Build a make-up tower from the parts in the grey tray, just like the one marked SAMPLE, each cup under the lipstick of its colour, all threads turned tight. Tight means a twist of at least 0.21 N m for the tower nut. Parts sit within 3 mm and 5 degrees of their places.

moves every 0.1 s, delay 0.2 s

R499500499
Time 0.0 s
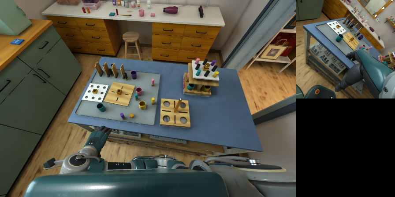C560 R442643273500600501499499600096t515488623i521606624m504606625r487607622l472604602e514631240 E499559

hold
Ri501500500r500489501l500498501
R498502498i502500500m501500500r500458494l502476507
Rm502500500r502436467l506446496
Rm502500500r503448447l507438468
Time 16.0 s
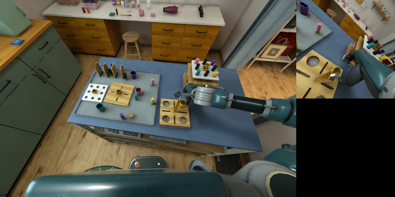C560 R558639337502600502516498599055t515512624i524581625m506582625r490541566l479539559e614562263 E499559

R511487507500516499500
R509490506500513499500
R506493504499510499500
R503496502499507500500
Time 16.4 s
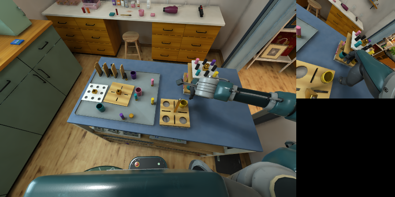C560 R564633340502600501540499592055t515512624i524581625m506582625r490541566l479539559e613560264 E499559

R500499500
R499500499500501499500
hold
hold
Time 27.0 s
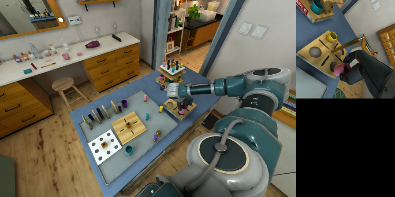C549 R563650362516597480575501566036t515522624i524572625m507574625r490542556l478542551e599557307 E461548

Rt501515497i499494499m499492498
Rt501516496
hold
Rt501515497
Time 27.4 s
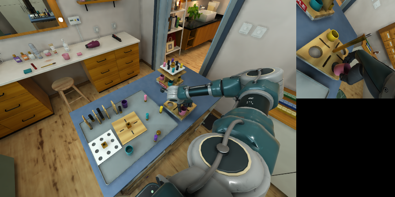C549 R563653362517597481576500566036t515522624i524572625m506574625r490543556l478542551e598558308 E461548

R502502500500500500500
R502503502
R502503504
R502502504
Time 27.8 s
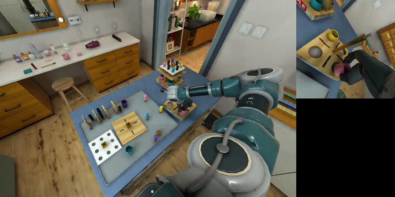C549 R563653363517597481576500566036t515522624i524572625m506574625r490543556l478542551e598558309 E461548

R502502503500501500500
hold
hold
hold
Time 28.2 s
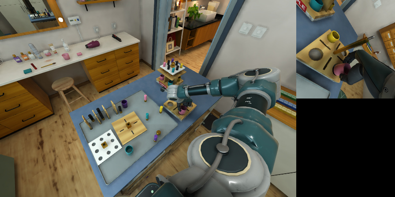C549 R563654364516597480576500565036t515522624i524572625m506574625r490543556l478542551e597559309 E461548

R503501498
R503502498
R503503499
R501505499
R501506498
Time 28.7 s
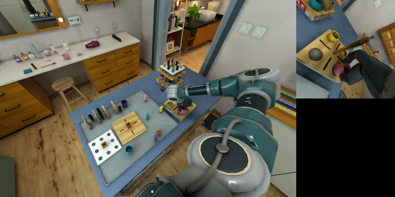C549 R564654365516597480576500565036t515522624i524572625m506574625r490543556l478542551e597559309 E461548

R501506498
R501506498
R501507498
R502507498
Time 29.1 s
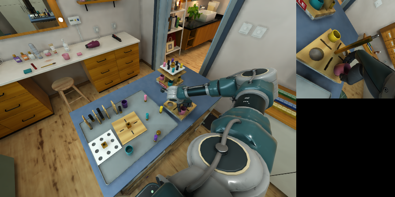C549 R563657365516597480576500565036t515522624i524572625m506574625r490543556l478542551e596560310 E461548

R502506498
R502506498
R501506498
R501506498
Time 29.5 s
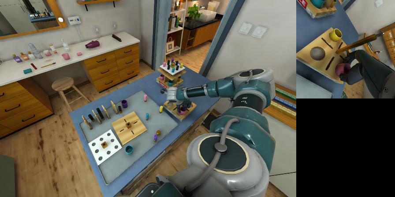C549 R564659365516597480576500565036t515522624i524572625m506574625r490543556l478542551e595561311 E461548

hold
Rt501517496i499493499
Rt502520495i499492498m500490497
Rt502522494i499490498m500489497
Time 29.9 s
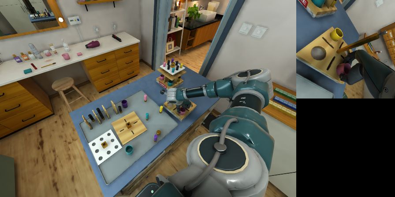C549 R564660365516597481576500565036t515522624i524572625m506574625r490543556l478542551e594561312 E461548

Rt502516496i499493499m500492498
R502501498t500505500i500498500m500498500
R502500498t500499500i500501500m500501500
Rt500499500i500502500m500502500
Rt500499500i500503500m500502500
Rt500498500i500503500m500503500
Rt500493500i500506500m500506500r500499502l500499501
Rt500492500i500507500r500497503l500499503
Rr500498506l500499503
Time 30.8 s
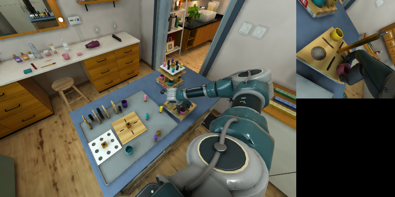C549 R564660365516597480576500565043t515519624i524575625m506577625r490543556l478542551e595561311 E461548

Rr500499505l501498506
R501499498l500499503
R501492498500501500500t501500500r500500502l500500503
R499484498m501500500r500500502l500500502
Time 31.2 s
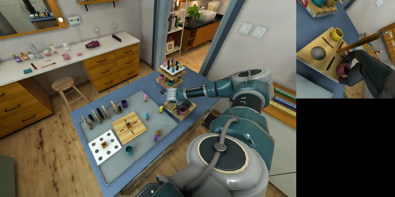C549 R564660365516597480576500565055t514512624i524581625m506582625r490541562l479539556e595561311 E461548

R491477497
R480477495501500501500r500500502
R465484493502500502500r500500502l501500501
R453493491503500502500
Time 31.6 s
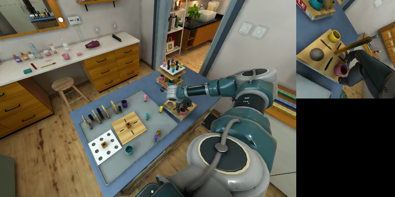C549 R561653364516597480577501564055t515512624i524581625m507582625r490541564l478539559e596559310 E461548

R448498490503501502500
R447499490503501502500
R448499491503500502500e445520532
R448498492503500502500
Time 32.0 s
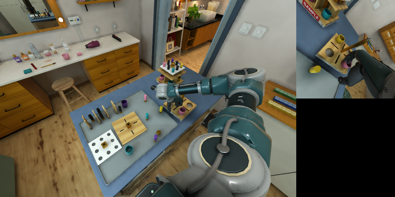C549 R541649362512598484577501563055t515512624i524581625m507582625r490541566l479539559e587564317 E461548

R448497496503501502500
R447498499503501503500
R447498503503500503500
R448498506503500502500
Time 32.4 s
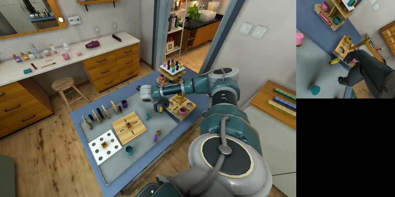C549 R519648360509599488578501563055t515512624i524581625m507582625r490541566l479539559e572569325 E461548

R449498509503501502500e430512516
R448498510503500503500
R448497513503499503500
R448497513502498503500
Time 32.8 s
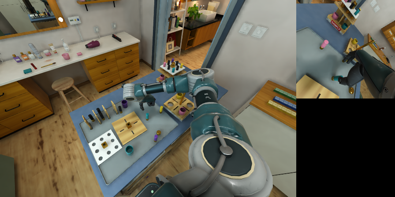C549 R497647364506599492578501562055t515512624i524581625m507582625r490541566l479539559e554572330 E461548

R448497512502497503500
R446498510502496504500
R442499507502495504500e421507489
R441503501502493505500e417508485
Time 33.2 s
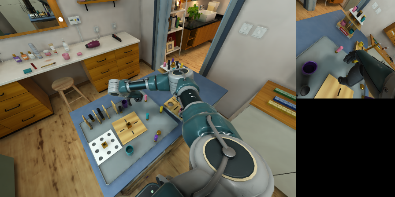C549 R477646373503600495579501562055t515512624i524581625m507582625r490541566l479539559e535574331 E461548

R448513492501492505500
R458523483499491504500
R470523475498490503500
R475516470
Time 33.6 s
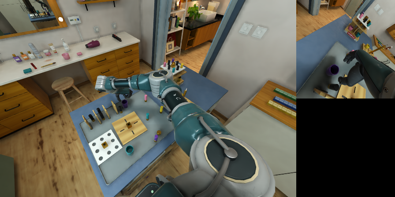C549 R460650382499600499580501561055t515512624i524581625m507582625r490541566l479539559e518576328 E461548

R476508466498488504500
hold
hold
R470499462
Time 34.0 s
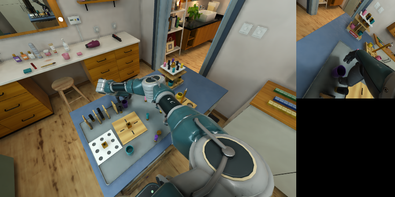C549 R460656384500600500581500559055t515512624i524581625m507582625r490541566l479539559e516579327 E461548

R467505461496487505500
R466512459
R466516459496487505500
R467515459t500503500i500497500m500497500
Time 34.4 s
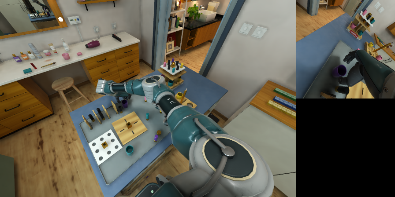C549 R459659384499600500581501559055t515512624i524581625m507582625r490541566l479539559e514580326 E461548

R467509459496486505500t500509500i500492500m500492500
Rt500502500i500499500m500499500
R467499458t500510499i500496500m499496499r500500498l500500499
Rt500502500i500497500m500496500r500499500l500500501
